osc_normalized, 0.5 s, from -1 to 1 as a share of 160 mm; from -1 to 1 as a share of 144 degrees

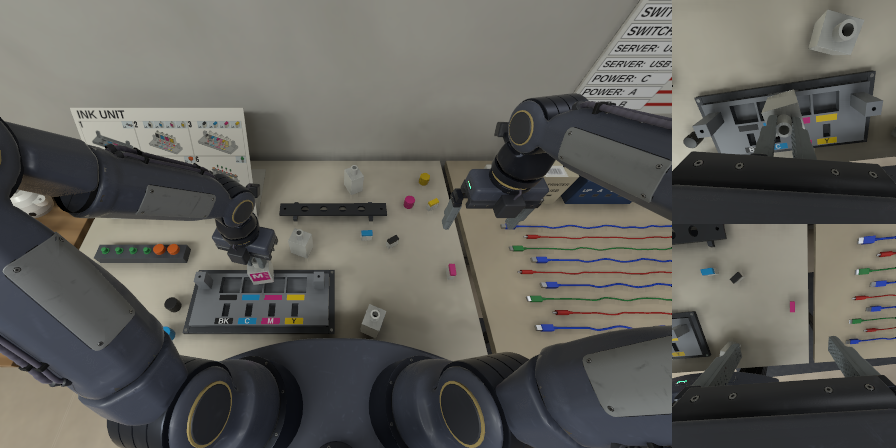R 356 -268 1061, 0 0 -100, 0 -100 0, 110. L 343 175 923, 0 0 -100, -23 -97 0, 18. Base. Head 0 57. Camera 42 -1 1544, 54 0 -84, 0 -100 0

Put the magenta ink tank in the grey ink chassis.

[0.001, -0.002, -0.001, 0.000, 0.000, 0.000, -1.00, -0.082, -0.131, -0.058, -0.001, 0.001, -0.051, 1.00, 0.000, 0.000, 0.000, 0.000, 0.000]
